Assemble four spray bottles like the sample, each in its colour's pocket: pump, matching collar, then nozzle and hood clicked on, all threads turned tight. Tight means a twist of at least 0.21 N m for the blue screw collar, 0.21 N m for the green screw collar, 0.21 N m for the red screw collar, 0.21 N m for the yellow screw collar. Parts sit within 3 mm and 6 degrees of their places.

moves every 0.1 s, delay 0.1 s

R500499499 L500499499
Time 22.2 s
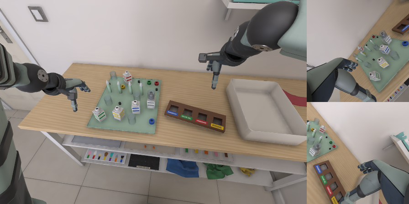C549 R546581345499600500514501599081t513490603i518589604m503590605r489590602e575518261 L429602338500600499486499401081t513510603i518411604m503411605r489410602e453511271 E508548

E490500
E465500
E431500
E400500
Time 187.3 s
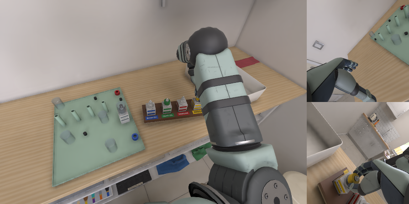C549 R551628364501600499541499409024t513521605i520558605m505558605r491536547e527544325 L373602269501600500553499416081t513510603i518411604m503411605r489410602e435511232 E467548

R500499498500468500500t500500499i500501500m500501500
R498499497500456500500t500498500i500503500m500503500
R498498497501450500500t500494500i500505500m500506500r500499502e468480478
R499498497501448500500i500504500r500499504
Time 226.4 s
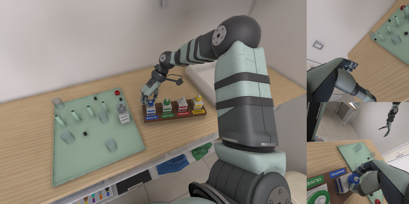C549 R492627355501600498412500452021t511522604i521556605m505556605r492534552e540538322 L373602269501600500553499416081t513510603i518411604m503411605r489410602e435511232 E467548

R500500501500553500500r500500498
R500500500500553499500m500494498r500500498
R501500500500553499500r500500498
R501500501501553499500
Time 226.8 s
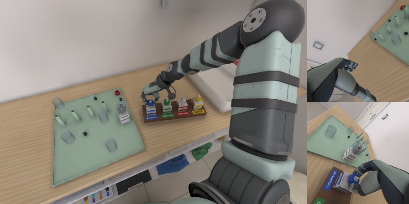C549 R492627356501600497404502528022t512521604i520556606m505556605r492534550e549529315 L373602269501600500554499416081t513510603i518411604m503411605r489410602e435511233 E467548

R500500501501552498500t502515496i498491498r500501498
R500501500501552499500
R500501500501552499500t502517495i498490497m500493497
R500500499501552499500t502520494i498488497m500491497r499501499
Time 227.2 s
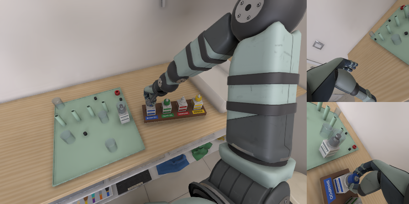C549 R493627356501600497451503587022t512521604i520556606m505556605r492535547e539521309 L373602269501600500554499416081t513510603i518411604m503411605r489410602e435511233 E467548

R500500499501552499500
R500500499501553500500r500501500
R500500499501553500500t503520494m500492497r500501500
R500501499501553500500
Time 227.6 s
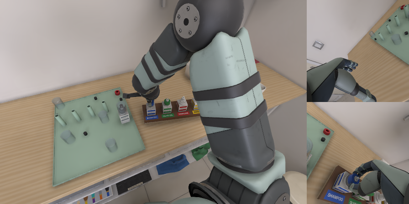C549 R493628356501600497525503597021t512522604i520555606m505555605r491536547e515521302 L373602269501600500554499416081t513510603i518411604m503411605r489410602e436511233 E467548

R500501499501553500500
R500500499501553500500
R500501499500553500500
R501501499500553500500
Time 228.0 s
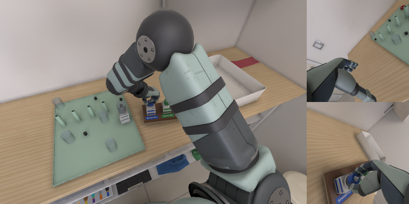C549 R493628356500600498587501550021t511522604i520555606m505555605r491536547e501530303 L373602269501600500554499416081t513510603i518411604m503411605r489410602e436511233 E467548

R501501499500552500500
R501501499500552500500
R500501499500548501500
R500501500500542501500
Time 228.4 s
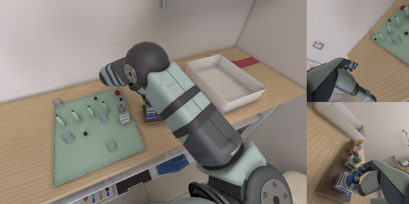C549 R493628355501600499597499475021t512522604i520555606m505555605r491536547e493545309 L373602269501600500554499416081t513510603i518411604m503411605r489410602e436511233 E467548

R501500500499526501500
R501500500499510500500
hold
hold
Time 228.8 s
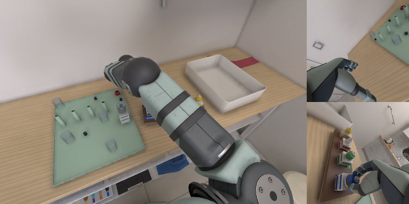C549 R493628355501600498583499445021t512522604i520555606m505555605r491536547e490554311 L373602269501600500554499416081t513510603i518411604m503411605r489410602e436511233 E467548

R503501501t503517495i499490497m500493498
R505501501t501507498i499496499m500497499
Rt500499500i499500500m500501500
R503500501500496501500i499501500
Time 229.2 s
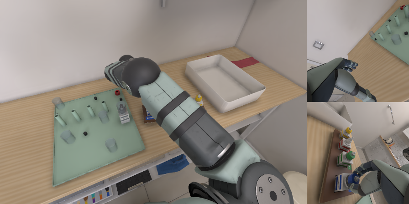C549 R493628356501600498583499445022t512521604i520556606m505556605r491536547e490555311 L373602269501600500554499416081t513510603i518411604m503411605r489410602e436511233 E467548

R502500500500483501500t500499500i500501500
R502500499500468500500i500501500m500501500
R503499499500456500500t500498500i500502500m500502500
R502499499500450500500t500494500i500506500m500506500r500499502
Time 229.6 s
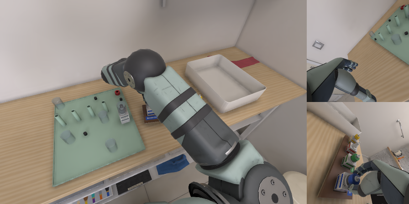C549 R494628356500600498597499475026t512519604i520558606m505558605r491536547e492549310 L373602269501600500553499416081t513510603i518411604m503411605r489410602e436511232 E467548

R501499499501448501500t500493500i500506499m500507500r500499504
R501499500501448501500t501496500i500504499m500504500r500499504
R501499500500448500500t501500500r500499505e517470486
R501500500500447500500r500499504
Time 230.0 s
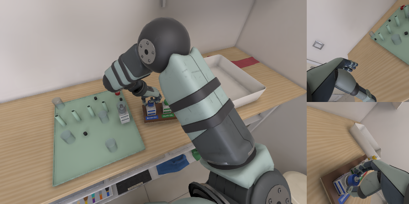C549 R493628356500600498587501550038t512514604i520563605m505564605r491535551e501534307 L373602269501600500553499416081t513510603i518411604m503411605r489410602e436511233 E467548

R501499501500448501500r500499504
R502499501500448501500t500501500
R502499501500448501500
R501500501499448501500i500499500
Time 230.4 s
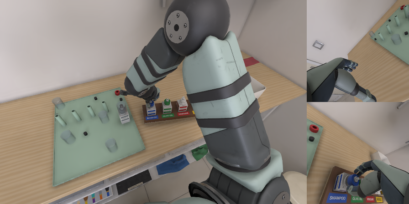C549 R493628356500600497526503597036t513515604i520564605m505564605r491534555e512523303 L373602269501600500553499416081t513510603i518411604m503411605r489410602e436511233 E467548

R501500501499448500500
R501500500500449500500
R501499500500448501500
R501499500500447501500
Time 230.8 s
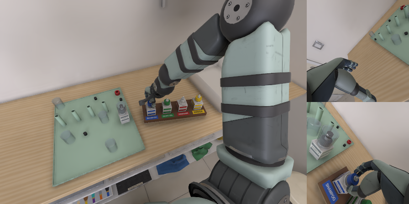C549 R493628356501600497453503588036t513515604i520563605m505564605r491534555e534521308 L373602269501600500553499416081t513510603i518411604m503411605r489410602e435511233 E467548

R501499499500447501500
R500499499500446501500
R499499498500446501500
R499499498500447501500
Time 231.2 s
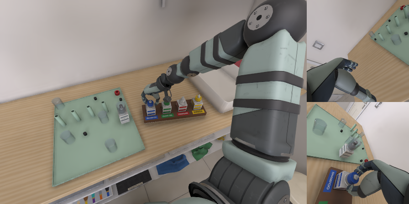C549 R493628356501600497404502528036t513515604i520563605m505564605r491534555e549528314 L373602269501600500553499416081t513510603i518411604m503411605r489410602e435511233 E467548

R500499498500447501500
R500499497500446501500
R500499497500447501500
R500499497500448500500
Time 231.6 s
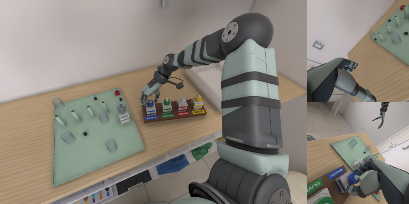C549 R493628356500600499413499451036t513515604i520563605m505564605r491534555e544536321 L373602269501600500554499416081t513510603i518411604m503411605r489410602e435511233 E467548

R499499497500452500500
R499499497500459500500
R500499497500475500500
R501499498500491500500
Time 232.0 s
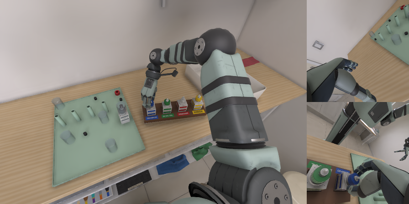C549 R493628355500600499461499408036t513515604i520563605m505564605r491534555e533545326 L373602269501600500554499416081t513510603i518411604m503411605r489410602e436511232 E467548

hold
hold
Rt500501500i500499500m500498500
R499500498t500505500i500495500m500495500
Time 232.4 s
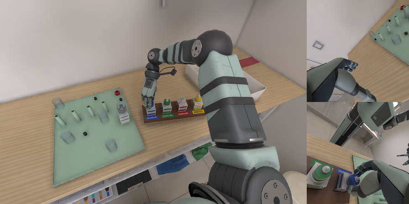C549 R493628355500600499464499407035t513515604i520563605m505564605r491534555e531546327 L373602269501600500554499416081t513510603i518411604m503411605r489410602e435511233 E467548

R499499498501501500500
R500499498t500505500i500495500m500495500
Rt500504500i500495500m500495500
R501500499500502500500t500504500m500495500
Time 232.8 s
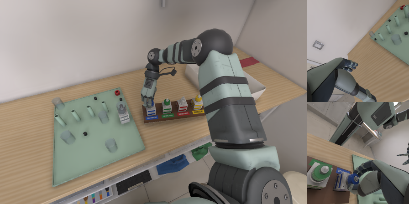C549 R492628355500600500463499407026t513520604i520558605m505558605r491534555e531546326 L373602269501600500553499416081t513510603i518411604m503411605r489410602e435511233 E467548

R501500499500516500500t500506499i500497499m500498499
R501500499500532500500t501514496i499495498m500495497r500500498
R501500499499544500500t502520493i499492497m500493496
R501500500499550500500t503518494m500492497r500500497e532481488
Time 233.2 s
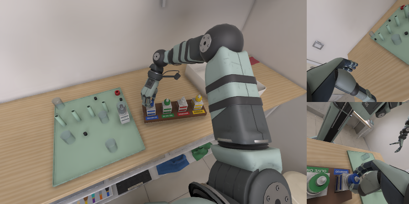C549 R493628355500600499436499424022t512522604i520557605m505557605r491534554e535543325 L373602269501600500553499416081t513510603i518411604m503411605r489410602e436511233 E467548

R501499500500552500500t503518495i499490498m500490497
R501499500500553499500r500500498
R500500500500553499500r500500498
R500500501500553499500
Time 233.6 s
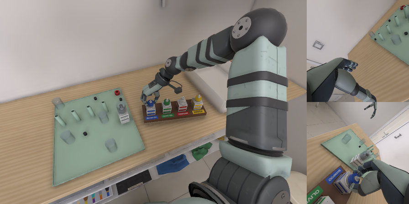C549 R493628356501600498400500491021t512523604i521556605m505556605r491534552e547534319 L373602269501600500554499416081t513510603i518411604m503411605r489410602e435511233 E467548

R501500501500553499500t504519494i498490497r500500498
R501501501501552499500
R500501500501551499500r500501498
R500501500501551499500
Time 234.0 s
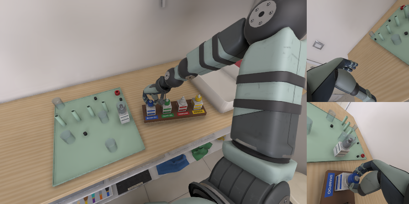C549 R493628356501600497423502564021t513522604i521556605m505556605r491534549e548526312 L373602269501600500554499416081t513510603i518411604m503411605r489410602e435511233 E467548

R500501500501551499500e453490491
R500500500500551499500t502519494m500492497r500501499
R500501499500551499500
R499501499501552499500
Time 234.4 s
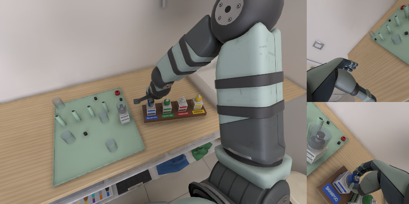C549 R493628356500600497487503599021t513522604i521556605m505556605r491535548e530521307 L373602269501600500554499416081t513510603i518411604m503411605r489410602e435511233 E467548

R499501499501553499500
R500501499501554500500
R500501498501554500500
R500501498501553500500
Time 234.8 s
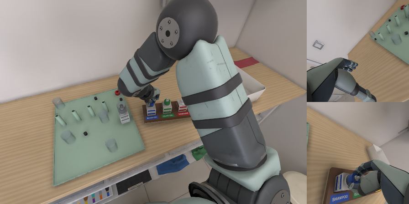C549 R493629356500600498561502580021t513522604i520556605m506556605r491536548e509526304 L373602269501600500554499416081t513510603i518411604m503411605r489410602e436511233 E467548

R501501499500552500500
R501501499500552500500
R501501499500553500500
R501501500500552500500
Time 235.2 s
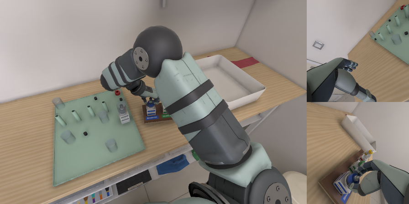C549 R493629355500600499599500513021t513522604i520556605m506556605r491536548e498537308 L373602269501600500554499416081t513510603i518411604m503411605r489410602e436511233 E467548

R501501500500548501500e481538508
R501500500500541501500
R502500500499526500500
R502500500499510500500
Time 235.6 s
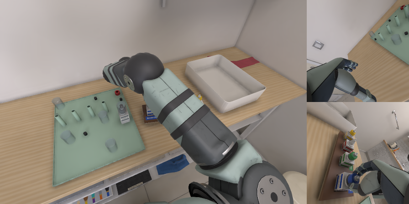C549 R493629355500600499586499449021t512522604i520556605m506556605r491536548e491552311 L373602269501600500554499416081t513510603i518411604m503411605r489410602e436511233 E467548

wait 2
Rt502512497i499494498m500495498
Rt500502500i500499500m500499500
Rt500499500i500501500m500501500
R503499499501498500500
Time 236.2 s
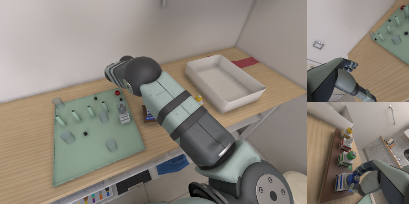C549 R493629356500600498584499446023t512521605i521557605m506557605r491536548e491554312 L373602269501600500554499416081t513510603i518411604m503411605r489410602e436511233 E467548

R502500499501484500500t500499500i500501500m500501500
R502500499500468500500i500501500m500501500e506476493
R502499498500457500500t500496500i500504500m500504500
R501499498500451500500t500495500i500505500m500506500r500499503
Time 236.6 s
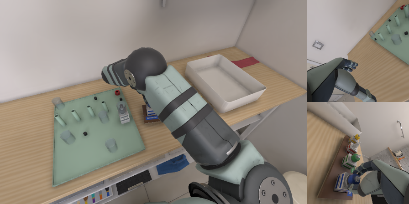C549 R494629355500600498597499475027t512519605i521558605m506558605r491536548e493548310 L373602268501600500553499416081t513510603i518411604m503411605r489410602e436511232 E467548

R501499499500448500500i499504500m500505500r500498505
R501499500500447500500m500502500r500498505
R501499500500448501500t501500500r500499505
R501500501500448501500
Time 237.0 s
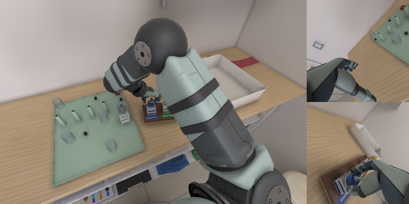C549 R493629355500600498586501550036t512515605i520563605m506563605r491533553e500533305 L373602269501600500553499416081t513510603i518411604m503411605r489410602e436511233 E467548

R501500501500448500500
R501499501500448500500
R501499501500448501500
R502500501499448501500
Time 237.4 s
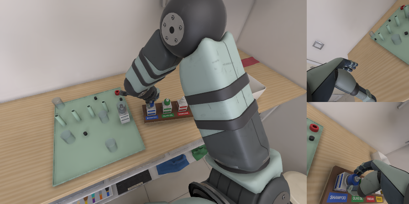C549 R493628356501600497526502597035t513516605i520563605m506563605r491533555e510523302 L373602269501600500553499416081t513510603i518411604m503411605r489410602e436511233 E467548

R502500501499448501500
R501499501500449501500e554501515
R501499500500449501500
R500499499500447501500
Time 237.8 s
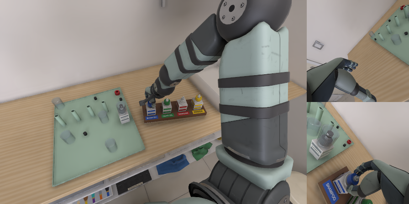C549 R493628356501600497453503588035t513516605i520563605m506563605r491533555e532520307 L373602269501600500553499416081t513510603i518411604m503411605r489410602e435511233 E467548

R500499499500446501500
R500499499500446501500
R500499498500447501500
R500499498501447501500
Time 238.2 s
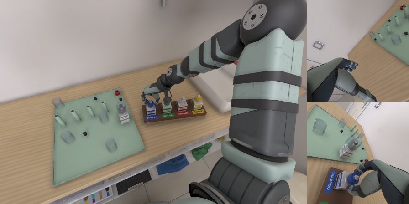C549 R493628356501600497404501529035t513516605i520563605m506563605r491533555e547527313 L373602269501600500553499416081t513510603i518411604m503411605r489410602e435511233 E467548

R499499498501447501500
R499499497500447500500
R500499497500447500500
R500499497500447500500
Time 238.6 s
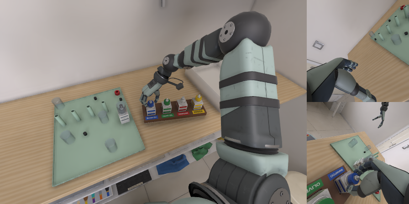C549 R493628356500600499412500452035t513516605i520563605m506563605r491533555e543536321 L373602269501600500554499416081t513510603i518411604m503411605r489410602e435511233 E467548

R500500497500452500500
R500499497500459500500
R500499498500475500500
R500499498500491500500
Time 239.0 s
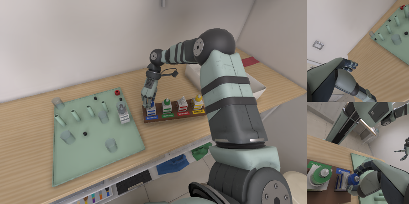C549 R493628355500600499460499408035t513516605i520563605m506563605r491533555e532545326 L373602269501600500554499416081t513510603i518411604m503411605r489410602e436511232 E467548

hold
hold
Rt500502500i500498500m500498500
Rt500505500i500495500m500495500
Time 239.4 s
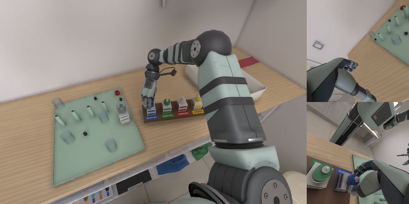C549 R493628355500600499463499407035t513516605i520563605m506563605r491533555e531547327 L373602269501600500554499416081t513510603i518411604m503411605r489410602e435511233 E467548

R501500499t500505500i500495500m500495500
Rt500505500i500495500m500495500
Rt500505500i500495500m500495500
R500499498500503500500t500501500i500499500m500499500
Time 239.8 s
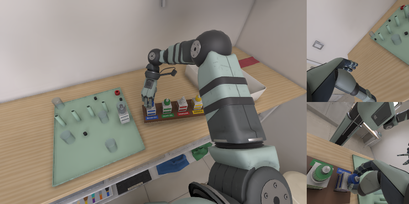C549 R493628355500600499463499407025t513520605i520558606m506558605r491533555e531547327 L373602269501600500553499416081t513510603i518411604m503411605r489410602e436511233 E467548

R500499499500517500500t500508498i500496499m500497499r500500499
R501500500500532500500t501516495i499493498m499494497r500500498
R502500499500544500500t502520493i499491497m499491496
R501500499500550500500t503518494r500500497
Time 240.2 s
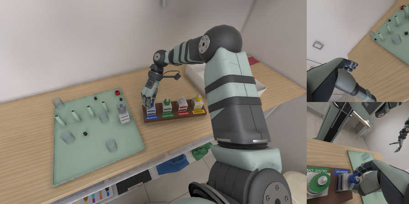C549 R493628355500600499435499424022t512523604i520557605m505557605r491533554e535543325 L373602269501600500553499416081t513510603i518411604m503411605r489410602e436511232 E467548

R501500500500552499500t503519494i498489497m500489496
R501500501500553499500r500500498e523478483
R501500501500553499500r500500498
R501500501500553499500r500500498
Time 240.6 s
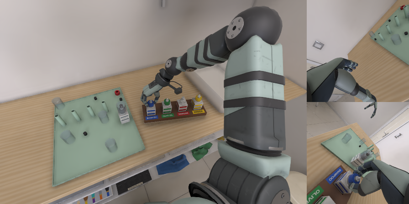C549 R493628356501600498400500492021t512523604i520556605m505557605r491534551e545533319 L373602269501600500554499416081t513510603i518411604m503411605r489410602e435511233 E467548

R501500501501553499500
R500501501501553499500t503519494r500501498
R500501500501552499500
R501501500501551499500
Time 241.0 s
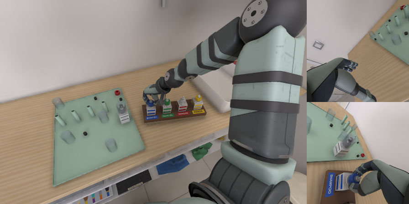C549 R493628356501600497424502565021t513523604i520556605m505557605r491534549e545525312 L373602269501600500554499416081t513510603i518411604m503411605r489410602e435511233 E467548

R501501500500550499500e454492489
R500501500500550499500t503519494r500501499
R500501499501551499500
R499501499501553499500
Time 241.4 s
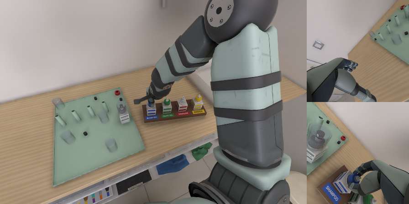C549 R493629356500600497487503599021t513522604i520556605m505556605r491535548e527520306 L373602269501600500554499416081t513510603i518411604m503411605r489410602e435511233 E467548

R499501499501553499500
R499501499501553500500
R500501499501553500500
R501501499501553500500
